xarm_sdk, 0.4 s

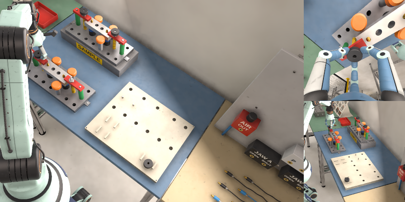R 374 385 127, 0 0 -100, -91 -42 0, 32, tips 0 -22 146, 22 13 146, -21 13 146. Base. Camera -61 -377 1149, 48 18 -86, 57 -81 16
arm.set_servo_cartesian([374.0, 385.1, 127.4, 180.0, 0.1, -64.9])
arm.set_gripper_position(191)
arm.move_thumb(0.0, -22.4, 145.9)
arm.move_index(21.6, 12.6, 145.9)
arm.move_middle(-21.0, 12.8, 145.8)
base.move(0.0, 0.0, 0.0)

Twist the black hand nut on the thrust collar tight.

arm.set_servo_cartesian([374.0, 385.0, 127.4, 180.0, 0.1, -114.1])
arm.set_gripper_position(103)
arm.move_thumb(0.0, -3.9, 136.7)
arm.move_index(-4.7, -2.0, 131.2)
arm.move_middle(4.1, -2.1, 131.2)
base.move(0.0, -0.1, 0.0)
